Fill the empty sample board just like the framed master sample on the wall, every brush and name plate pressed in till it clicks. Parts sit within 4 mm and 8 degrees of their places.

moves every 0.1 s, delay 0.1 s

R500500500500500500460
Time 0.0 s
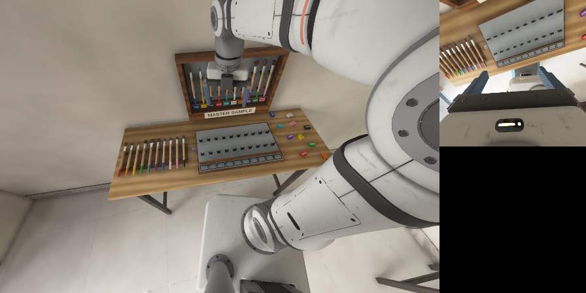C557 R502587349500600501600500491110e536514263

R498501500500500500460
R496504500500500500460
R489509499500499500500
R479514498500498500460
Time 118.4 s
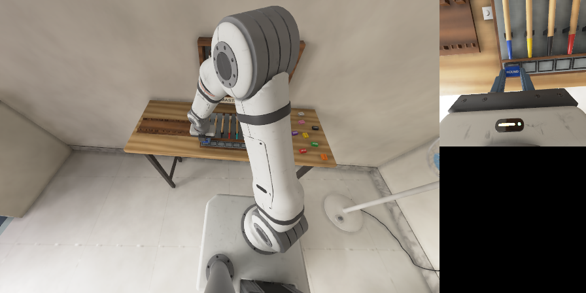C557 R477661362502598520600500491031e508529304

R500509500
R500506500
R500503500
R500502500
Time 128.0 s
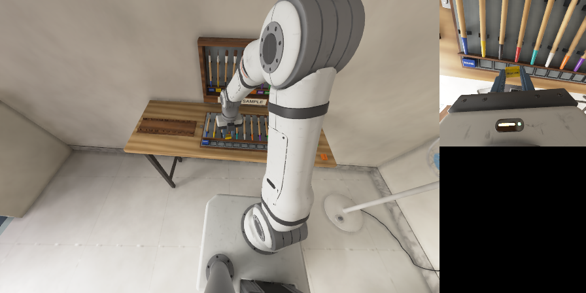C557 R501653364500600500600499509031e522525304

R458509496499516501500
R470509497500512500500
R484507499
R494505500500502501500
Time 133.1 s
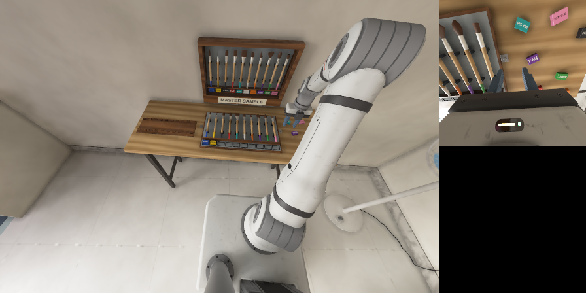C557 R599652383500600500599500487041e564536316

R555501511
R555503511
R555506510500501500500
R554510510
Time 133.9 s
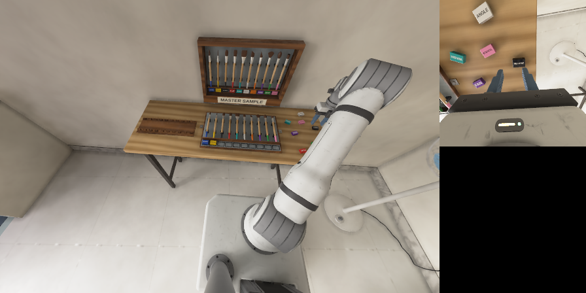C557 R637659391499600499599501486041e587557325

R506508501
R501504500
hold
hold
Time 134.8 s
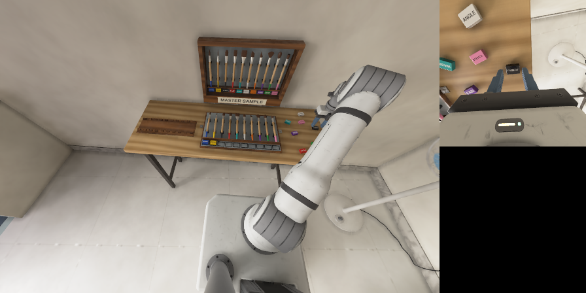C557 R638664391501600501599499485041e588560327

R500508500
hold
hold
R501499500500500500460
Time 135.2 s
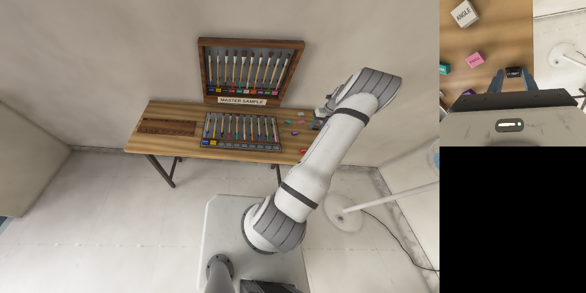C557 R638667391501600500599500485041e589561327

hold
R500500500
hold
hold
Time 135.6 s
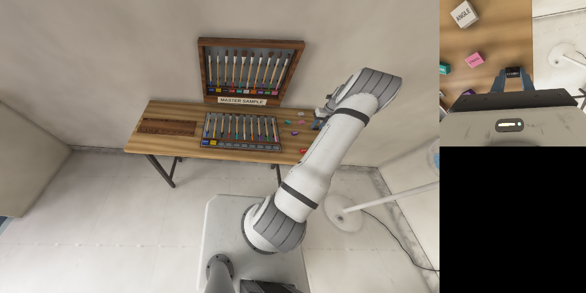C557 R638667391501600500599500485031e589561327

hold
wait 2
R500495499
R500489499
R499481499
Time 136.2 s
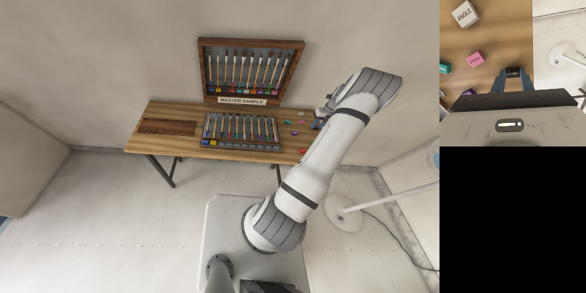C557 R638664391501600501599500485031e588560327

R495477499
R484475497
R472476494
R459480491
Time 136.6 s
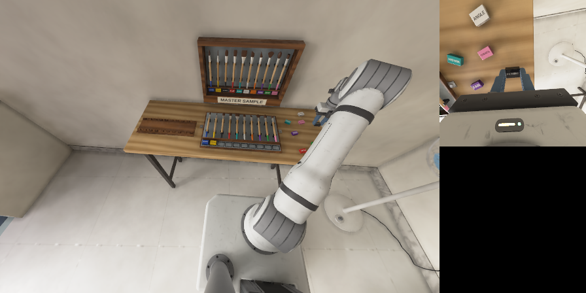C557 R632655390501600501599499485031e583552323

R450486490499499501500
R445493489499499501500
R444497488
R444499487500499500500
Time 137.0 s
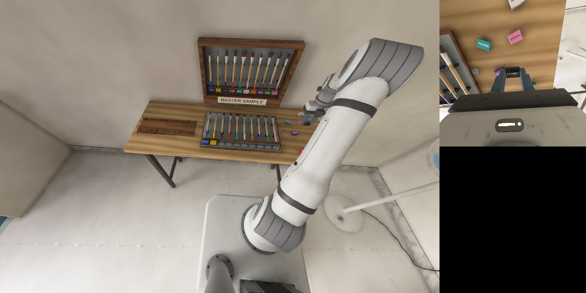C557 R610652385501600500599499486031e571541319

R444500488
R444500488
R444500488
R444499488500499501500
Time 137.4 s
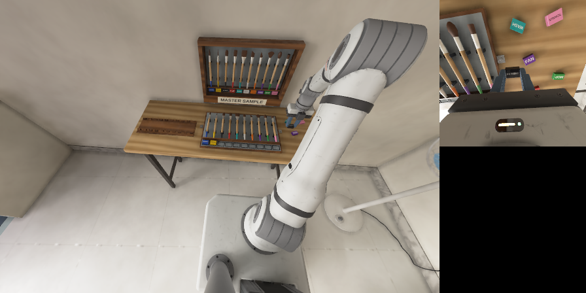C557 R587652380501600500599499486031e559533314

R444500488
R444500488
R444500488
R445500489499499500500
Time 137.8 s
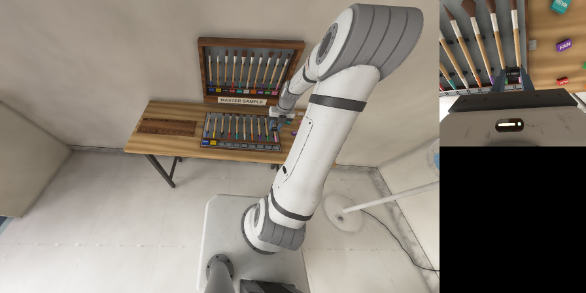C557 R560652375501600501599499487031e548528310

R445500489
R444500489500499501500
R444499488
R445499488
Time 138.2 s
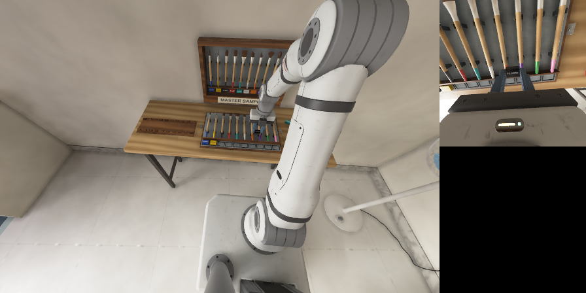C557 R540652371501600501599499489031e538525307

R445500488
R444502489500499500500
R444504489
R446506489499499501500
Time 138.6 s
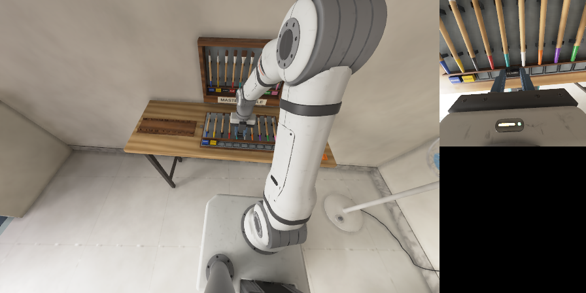C557 R517653366501600501599499489031e528525305

R449508490
R459509492
R471508495
R485507498
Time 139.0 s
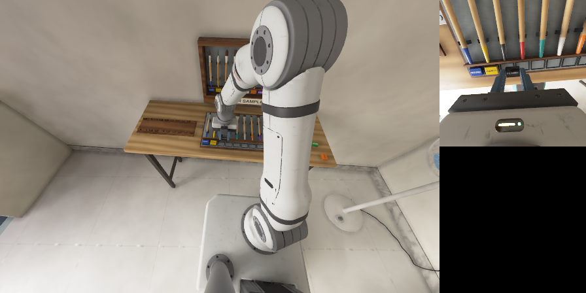C557 R499656362500600500599500490031e520526306

R495505500
R499502500
hold
hold
hold
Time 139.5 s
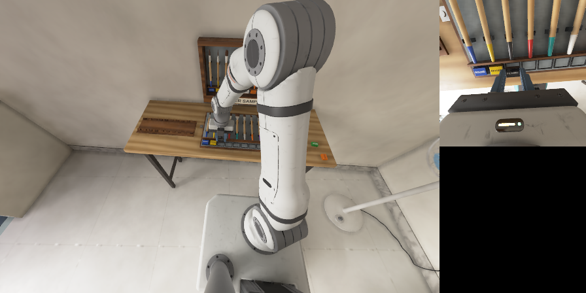C557 R498657362500600500599500490031e519527307

R501503500500499500500
R501507499500498500500
R501510499
R500511500
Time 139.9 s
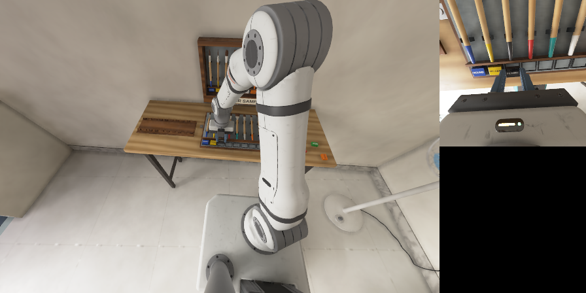C557 R498660362500600500600500492031e519528308

R500509500
R500506500
R500504500
R499503500
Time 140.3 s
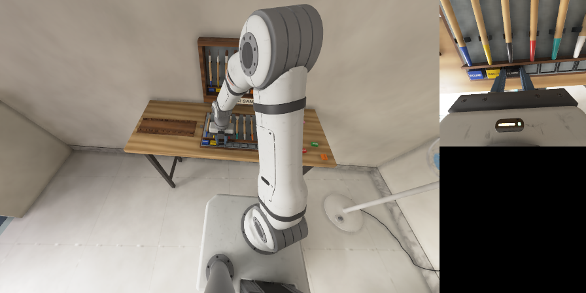C557 R498663362500600500600500492031e518529310

hold
hold
R500500500500500500510
R500500500500500500503
hold
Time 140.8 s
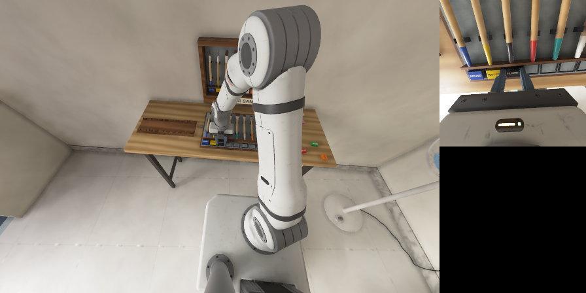C557 R498663362500600500600500492034e518529311

hold
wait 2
R500497500
R500493500
R502487500501501500500
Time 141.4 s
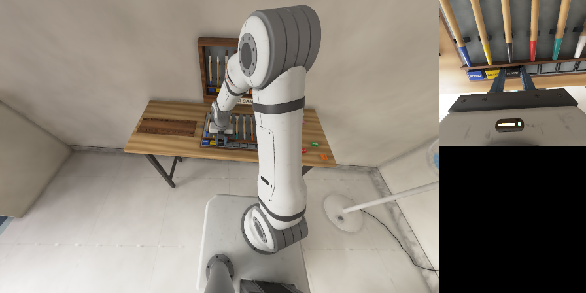C557 R498662362500600500600500492034e518529310

R505483500501504500507
R516481498500512500500
R528482497499521500500
R542485496500532500500
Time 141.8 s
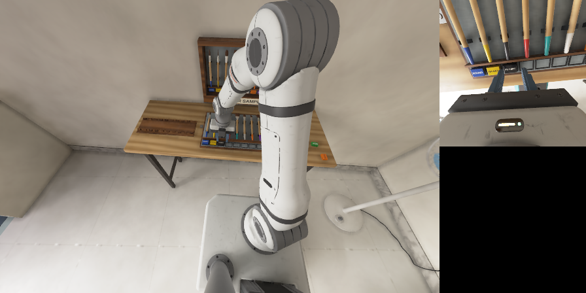C557 R502656362500600500598500480041e523525304

R551489495500539499500
R556494494500543499500
R558498494500544500500
R558500494500544500500
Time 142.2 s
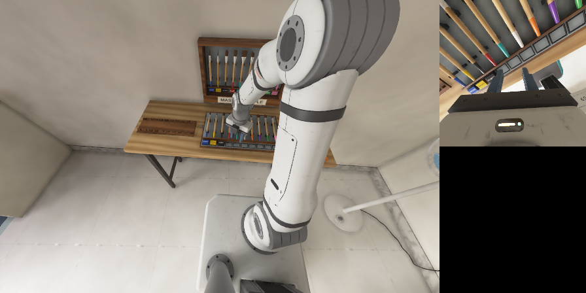C557 R527652359500600501567501425041e533522299

R558500494500544499500
R558500495500544499500
R558500495500544499500
R558500495500544500500
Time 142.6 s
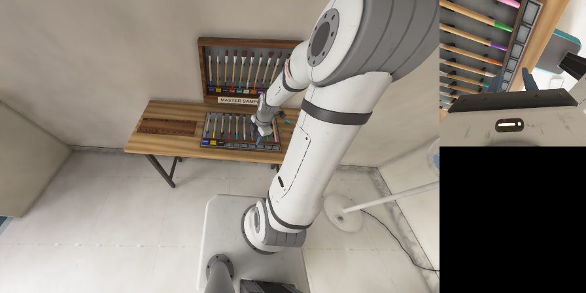C557 R548652357500600501517501401041e542521297

R558500495499544499500
R559500494499544499500
R559501495500544499500
R558503495500545499500
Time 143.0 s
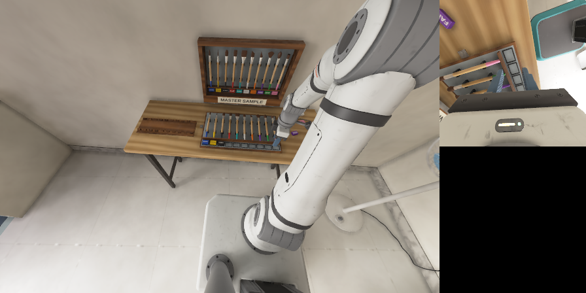C557 R572652355500600500455500411041e552523298

R558506495500544499500
R557511495500543499500
R554514495500540499500
R543516496500532500500
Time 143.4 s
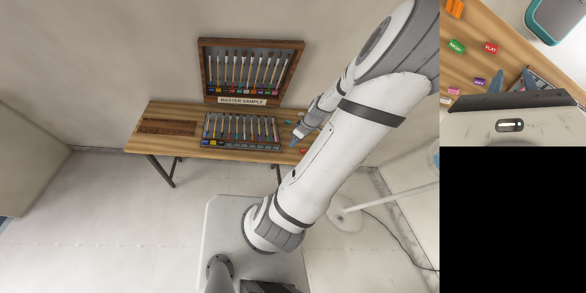C557 R598655352500600501408500460041e564527301

R530515498500523500500
R516512499500512499500
R506509500500505499500
hold
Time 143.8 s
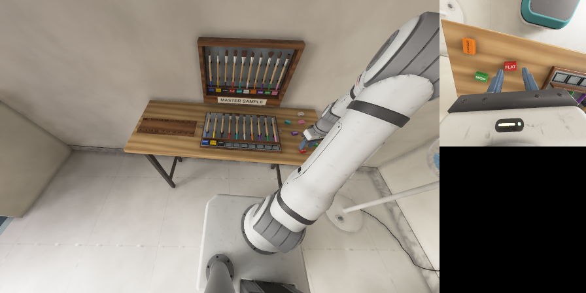C557 R606661352500600501402500481041e570530304

R501502500
hold
R500500500
R500500500
R501503500
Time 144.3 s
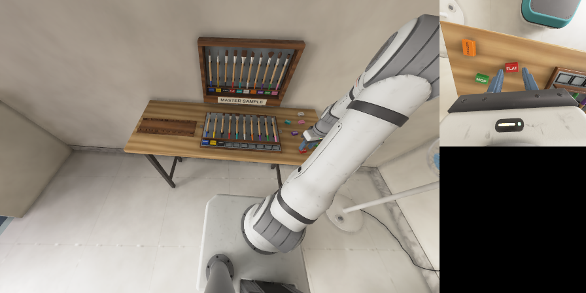C557 R607661352500600501402500481041e570531304

R502507500499501500500
R502511499
R501513500500501500500
R500511500
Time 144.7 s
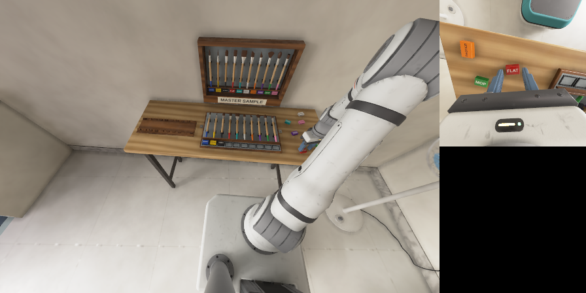C557 R607665352500600500402500482041e572533306

R500507500
hold
hold
R500500500500500500460
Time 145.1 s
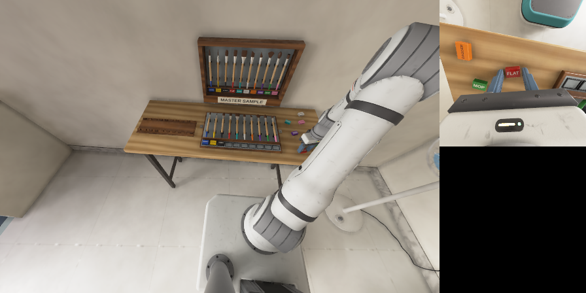C557 R607667352500600500402500483041e573534307

hold
hold
hold
hold
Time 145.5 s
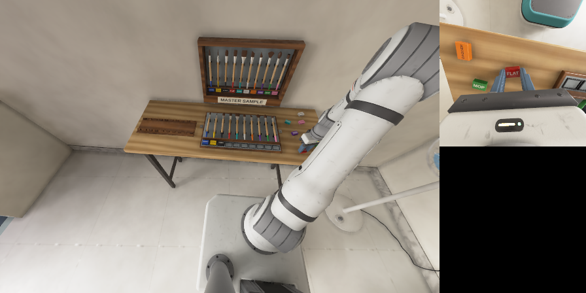C557 R607667352500600500402500483031e573534307

hold
R500495499
R500489499
R498482500500499500500
R495477501500496500500
R486475502500488500500
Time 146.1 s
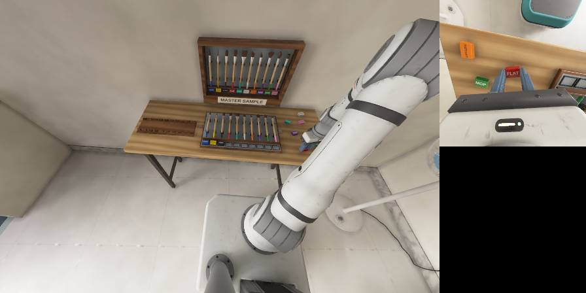C557 R606661352500600500402500480031e570530304

R474476502500479500500
R461480503500468500500
R453486504500460500500
R449493505500457500500
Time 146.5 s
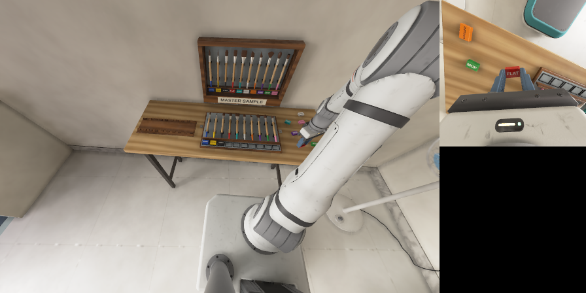C557 R595653353501600500414501448031e559525299

R447498505500456501500
R447500505499456501500
R447500505500456501500
R448500505500455501500
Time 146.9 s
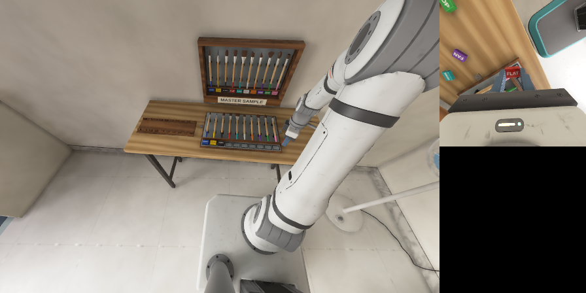C557 R570652355501600500469500405031e549522298

R448500504500455501500
R447501505500456501500
R447501505500456501500
R447500505500455501500
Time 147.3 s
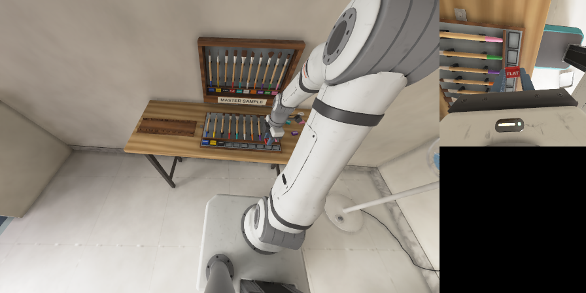C557 R551652357501600500525500403031e541522298

R447500505500455501500
R447502505500456501500
R448504505500456501500
R449506505500457501500
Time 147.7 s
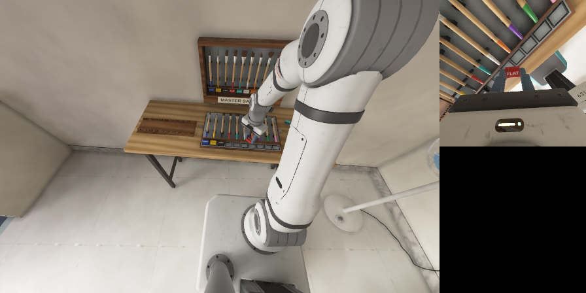C557 R526652359501600500583500444031e532522299

R452508505500459501500
R461510505500468500500
R473510503500477500500
R485507502500487501500
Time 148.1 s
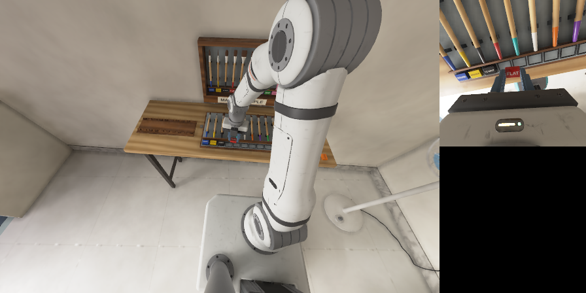C557 R511656360501600500599499484031e525525304

R494504501
R499502501
R500501500
hold
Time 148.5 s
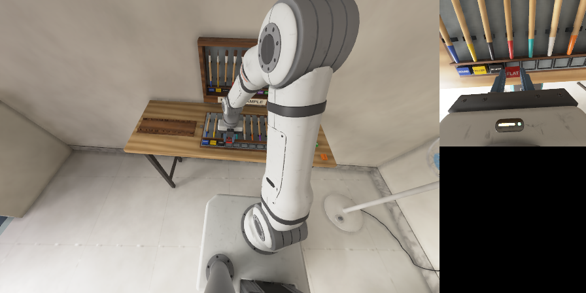C557 R508657361500600500600500492031e524526305

hold
R501504500
R502509500
R501512499
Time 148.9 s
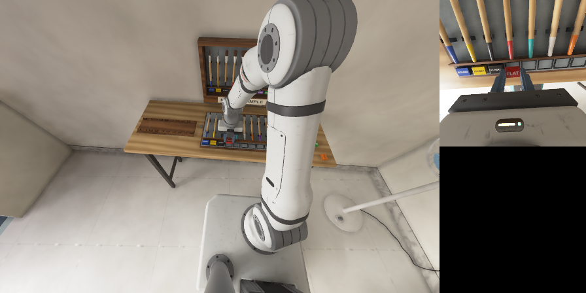C557 R509659361500600500600500492031e524526307

R500512499
R500509500
R500506501
R499504500
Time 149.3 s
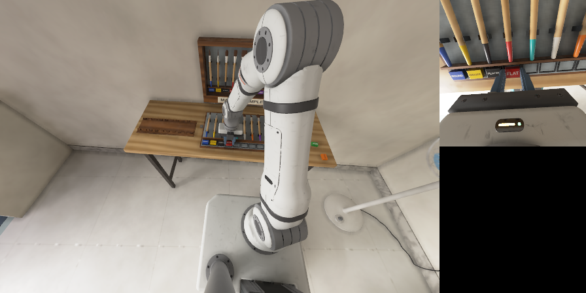C557 R509663361500600500600500492031e523528309

R499503500
hold
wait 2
R500500500500500500510
R500500500500500500503
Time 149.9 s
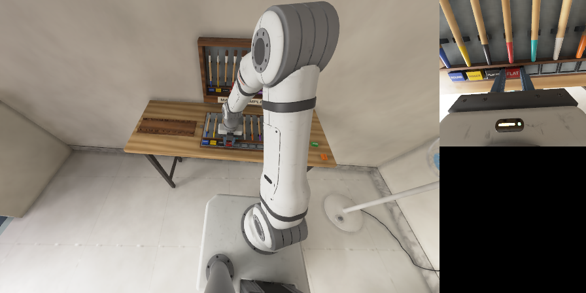C557 R508664361500600500600500492031e523528310

hold
R499500500
hold
hold
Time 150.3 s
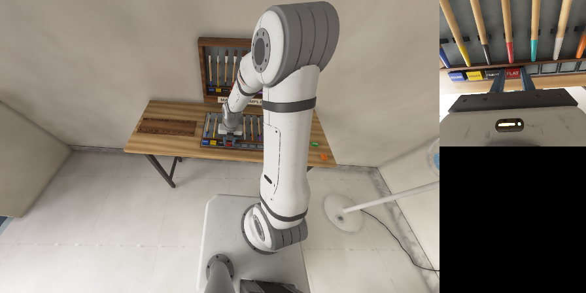C557 R508664361500600500600500492034e523528310

hold
hold
hold
R500496500
R500492500
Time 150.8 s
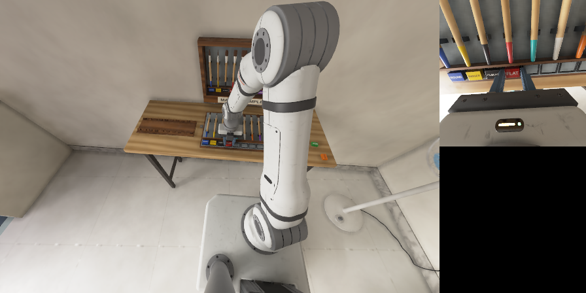C557 R508664361500600500600500492034e523528310

R501486501
R504482502500501500507
R513480506500502500500
R524481511500504500500
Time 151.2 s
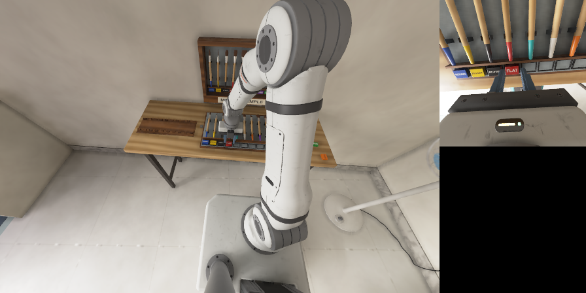C557 R510658361500600500600500491034e525525305

R536485517500505500500
R544489520500506500500
R548495522500507499500
R549498523500508499500
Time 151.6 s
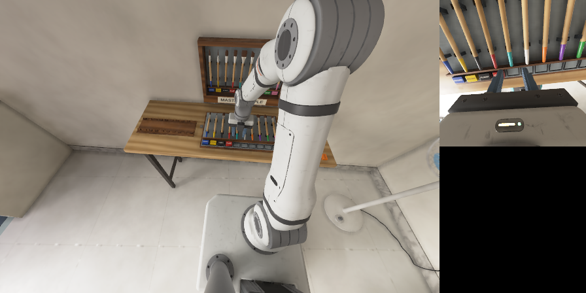C557 R528652370500600500598500482041e533525306

R549500523500508499500
R549500523500507500500
R549500523500507500500
R549500523500507499500
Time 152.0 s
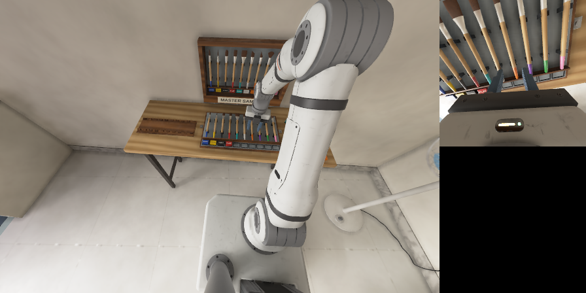C557 R546652378500600500596500473041e542529312

R549500523500508499500
R549500523500508499500
R549500523500507500500
R549500523501507500500
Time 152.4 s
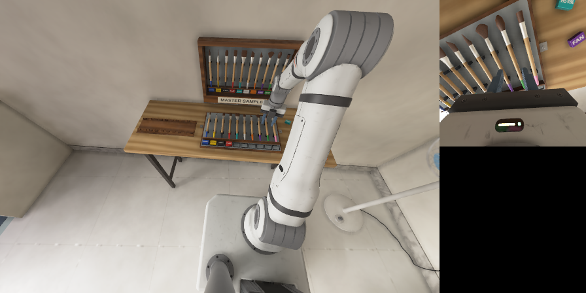C557 R566652388500600499593500462041e551534319

R549503522501507499500
R548506522500507499500
R547510523500507500500
R545514521500507500500
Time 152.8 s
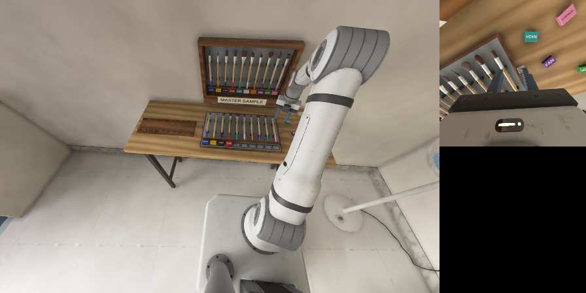C557 R587653397500600499588500453041e562543326

R536516516501506499500
R525515511501504499500
R512511506
R505508503
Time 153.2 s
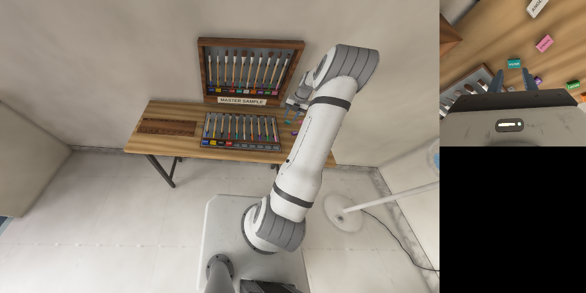C557 R600660403500600500585500447041e569551331

R500504501
hold
hold
hold
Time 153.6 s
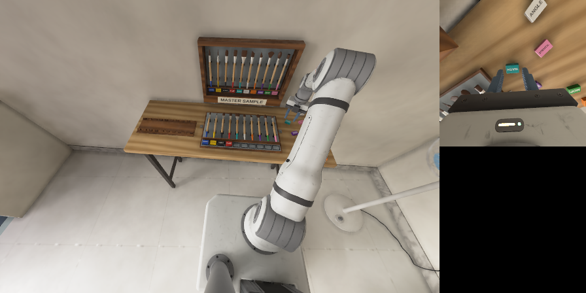C557 R601661403500600500585500447041e569552332

R500503500
R500507500500501500500
R500511500
R499513500
R499511500
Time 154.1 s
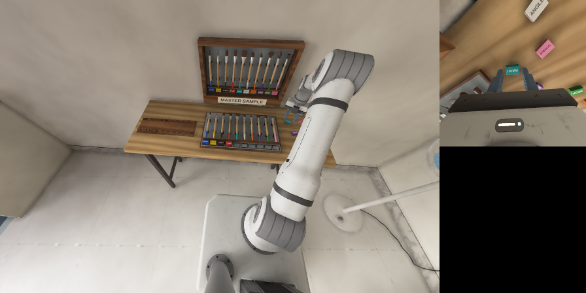C557 R600665404500600500584500446041e569554333

R500507500
hold
hold
R500500499500500500460
